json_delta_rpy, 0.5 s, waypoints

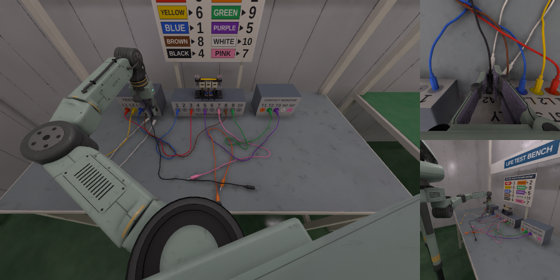R 827 84 65, 0 0 -100, 30 95 0, 11. Base. Head -18 52. Camera 227 -23 525, 59 -19 -79, -31 -95 0

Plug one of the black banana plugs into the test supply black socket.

{"arm": {"position": {"x": 14.9, "y": -4.9, "z": 0.2}, "rotation": {"roll": -0.1, "pitch": -0.4, "yaw": 0.0}, "grip": 0.00}, "base": {"forward": -0.1, "left": 0.0, "turn_left": 0.0}}
